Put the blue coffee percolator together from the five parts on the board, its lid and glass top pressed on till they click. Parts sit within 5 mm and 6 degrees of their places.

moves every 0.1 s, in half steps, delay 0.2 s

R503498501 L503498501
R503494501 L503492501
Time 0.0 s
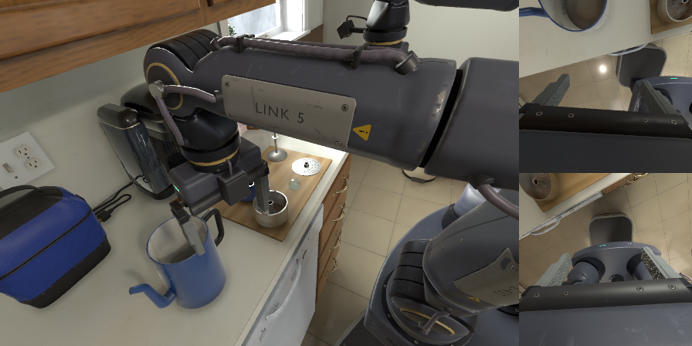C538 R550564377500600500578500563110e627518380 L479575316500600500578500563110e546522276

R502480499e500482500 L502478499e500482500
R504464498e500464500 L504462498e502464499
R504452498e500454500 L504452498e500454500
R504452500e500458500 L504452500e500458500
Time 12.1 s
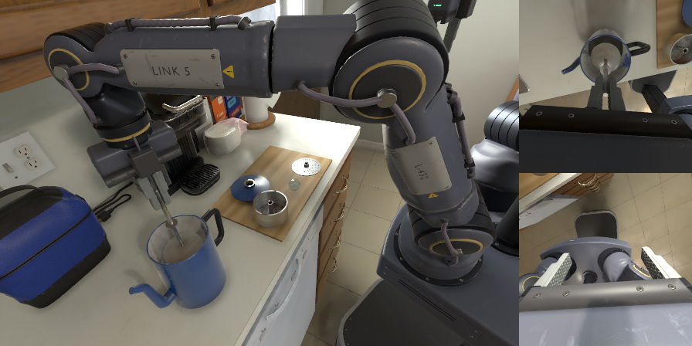C538 R598552417500600500578500563110e674510408 L448574329500600500578500563008e525518315

L504590498
L502566499
L504548500
L504532498
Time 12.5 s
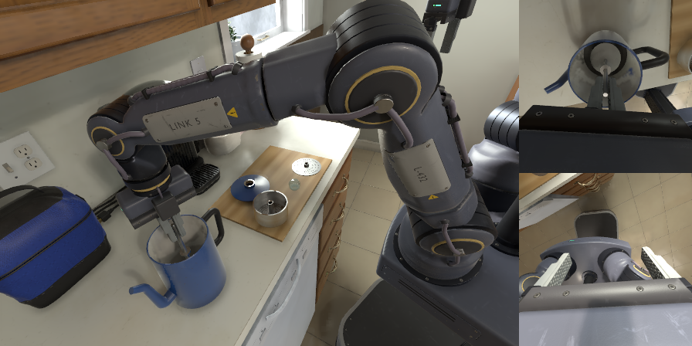C538 R598552417500600500578500563110e674510408 L448595329500600500578500563008e523519314

L502516499
hold
hold
hold
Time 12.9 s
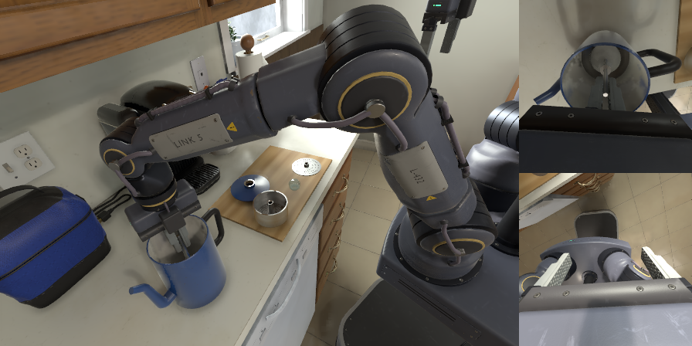C538 R598552417500600500578500563110e674510408 L448601329500600500578500563008e521520315

L503500501500500500510
L503500501500500500509
hold
hold
hold
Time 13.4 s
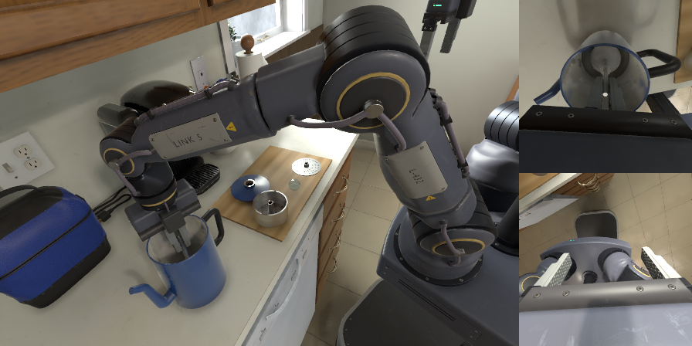C538 R598552417500600500578500563110e674510408 L448601329500600499578500563016e521520315

L504496498
hold
hold
hold
hold
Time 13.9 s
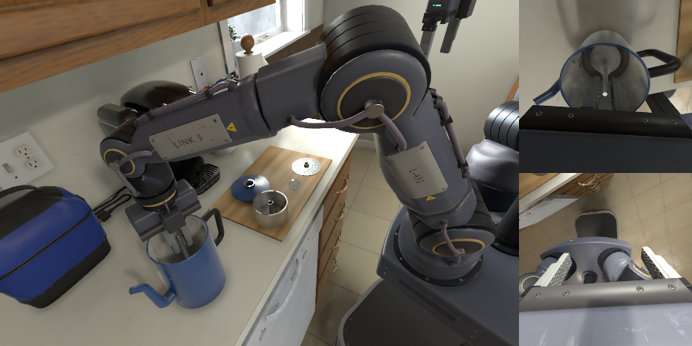C538 R598552417500600500578500563110e674510408 L448601329500600500578500563017e521520315

hold
L503476501501500502521
L505452502
L514430511
L528424524
L549440550
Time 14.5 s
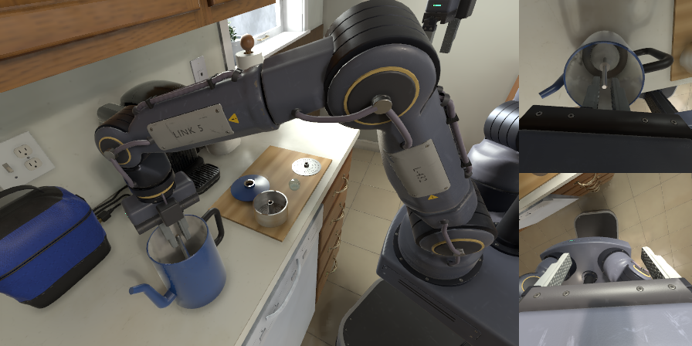C538 R598552417500600500578500563110e674510408 L448595329499600500578500563017e523519314

L567466568
L578488577
L579500579
L579512579
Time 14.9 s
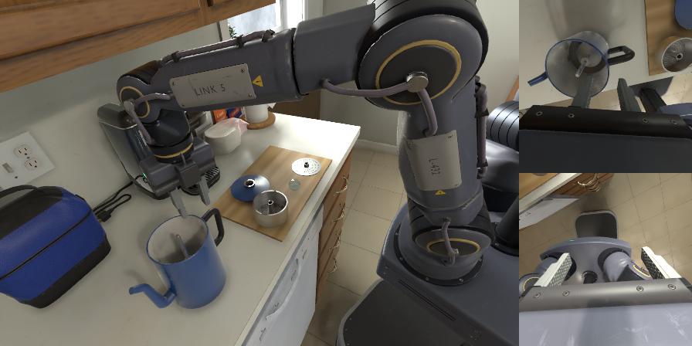C538 R598552417500600500578500563110e674510408 L457585339499600500578501563038e531514314

L576520577
L575534575
L570544570
L563558565
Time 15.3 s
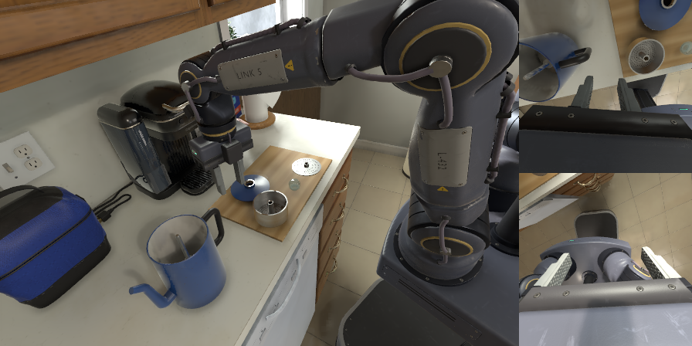C538 R598552417500600500578500563110e674510408 L475588357499600500578501563038e537512313

L558570559
L546578544
L536582533e465514519
L524570522
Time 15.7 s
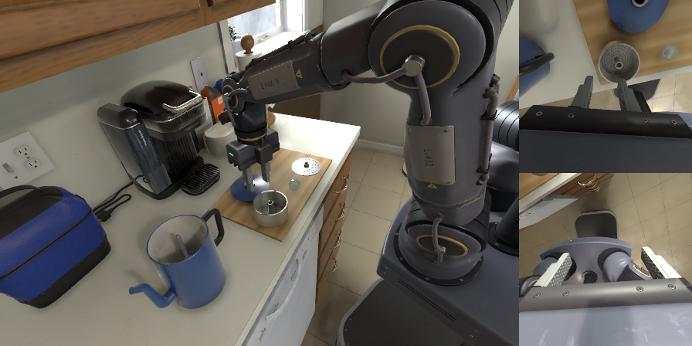C538 R598552417500600500578500563110e674510408 L487602370499600499578501563038e536512316

L512550512502500499500
L506522504
L504506500
hold
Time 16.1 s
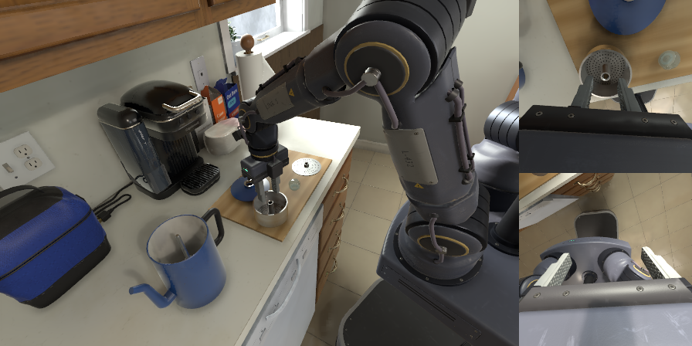C538 R598552417500600500578500563110e674510408 L491615375500600500578500563038e529514320

hold
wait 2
L499498498
hold
hold
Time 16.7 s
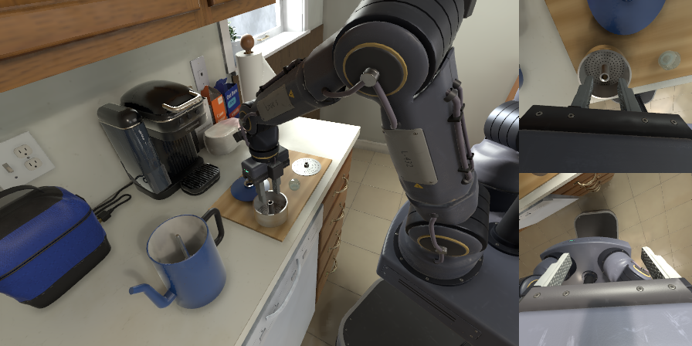C538 R598552417500600500578500563110e674510408 L491615375500600500578500563038e529514320

hold
L501522497
L503546496
L503556496
L504550498
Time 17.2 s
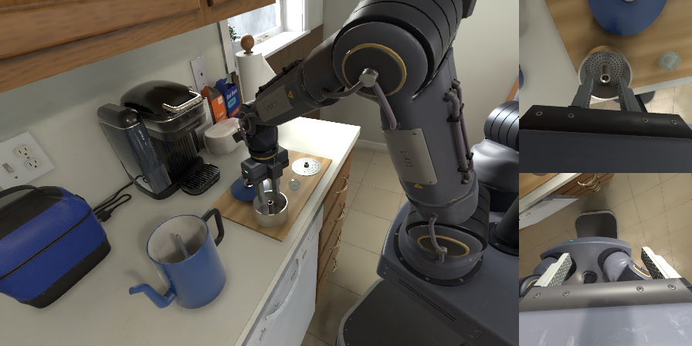C538 R598552417500600500578500563110e674510408 L491617374500600500578500563038e528515320

L502528499
hold
hold
L502498499500500500462
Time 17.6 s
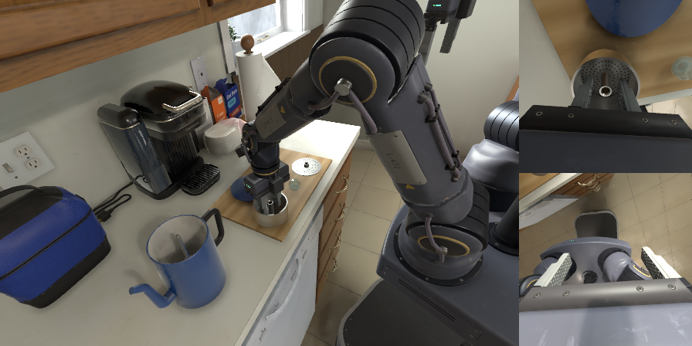C538 R598552417500600500578500563110e674510408 L491627374500600500578500563038e523517324

hold
hold
hold
hold
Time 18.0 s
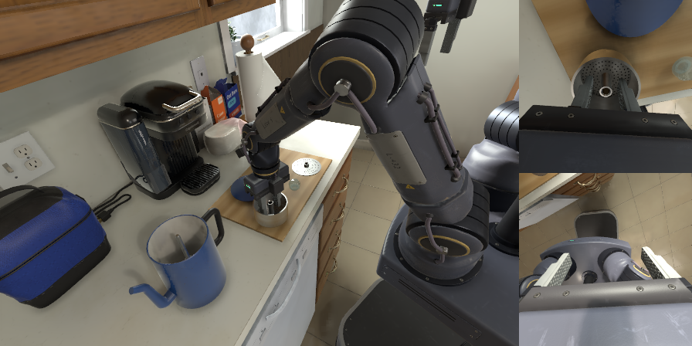C538 R598552417500600500578500563110e674510408 L491627374500600500578500563038e523518324

hold
hold
hold
L502476499
L501448497
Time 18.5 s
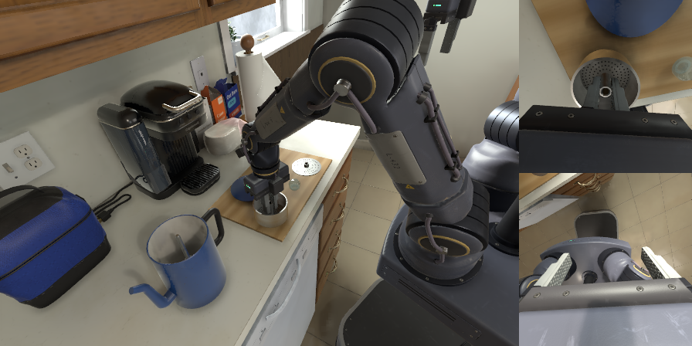C538 R598552417500600500578500563110e674510408 L491627374500600500578500563015e523518324

L497418495
L493400490
L488390484
L481392476
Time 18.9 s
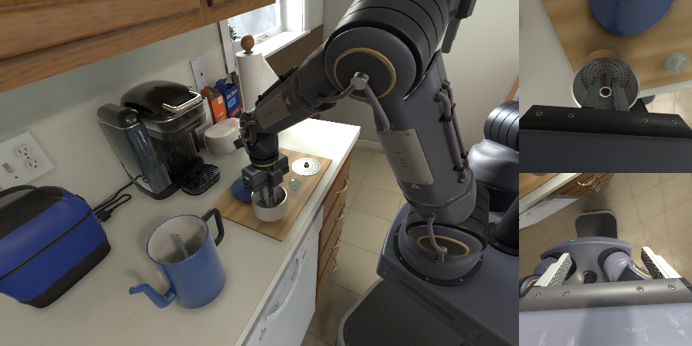C538 R598552417500600500578500563110e674510408 L491618374500600500578500563015e528515320

L469400464
L456406452
L444424441
L435440432
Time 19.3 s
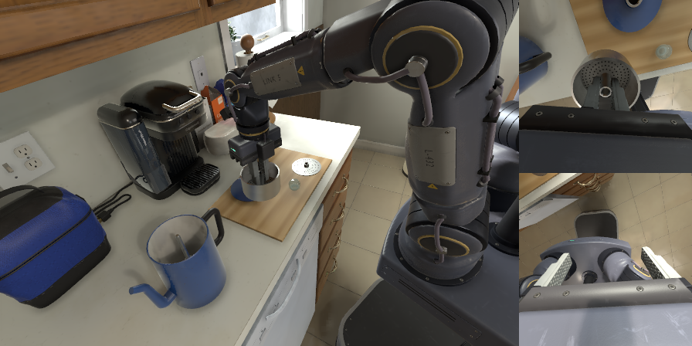C538 R598552417500600500578500563110e674510408 L486595369500600500578500563015e537511314

L429462424
L424478419
L421492416
L421500416
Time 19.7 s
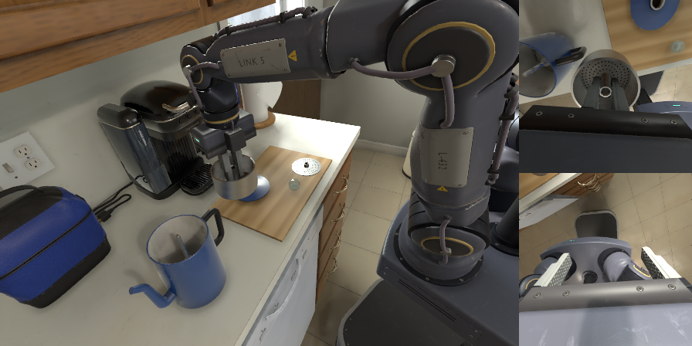C538 R598552417500600500578500563110e674510408 L473582356500600500578500563015e538511313

L427508420
L432512426
L446510440
L463506460
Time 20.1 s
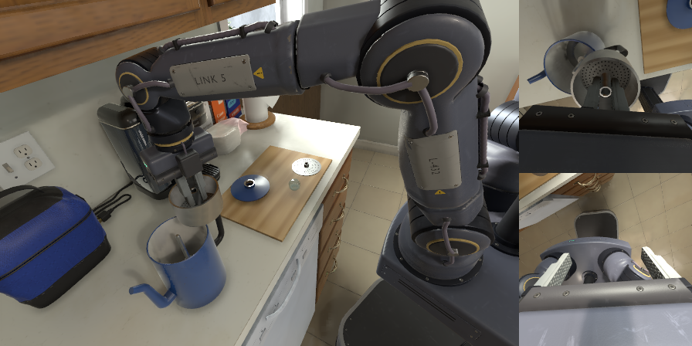C538 R598552417500600500578500563110e674510408 L456582339501600500578499563015e530515314

L483502479
hold
hold
hold
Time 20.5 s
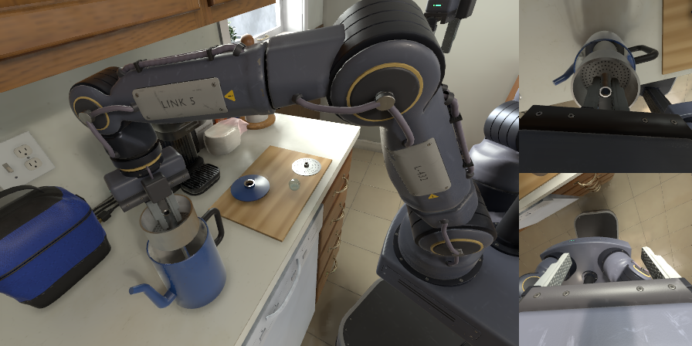C538 R598552417500600500578500563110e674510408 L447584329500600500578500563015e524518315

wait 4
L504498500
hold
hold
hold
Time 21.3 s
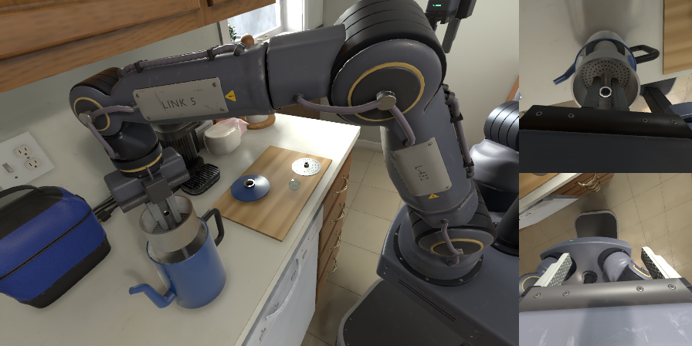C538 R598552417500600500578500563110e674510408 L447584329500600500578500563015e524518315

L502506499
L502516499
L502524499
L502528499
L504544498
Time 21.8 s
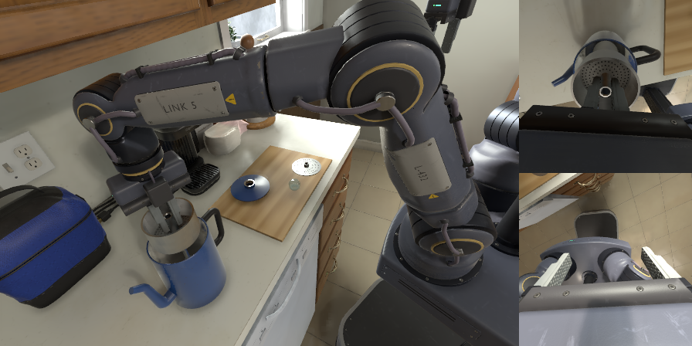C538 R598552417500600500578500563110e674510408 L447587329500600500578500563015e524518315

L502560499
L503570501
L503568501
L504552498
